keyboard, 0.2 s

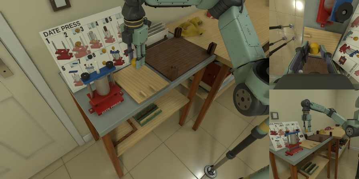R -11 387 509, 1 100 0, -75 0 66, 35. Base. Camera 575, -3 74 67, 100 4 0

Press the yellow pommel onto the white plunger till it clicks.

> a25 r32 s19 q1 x35
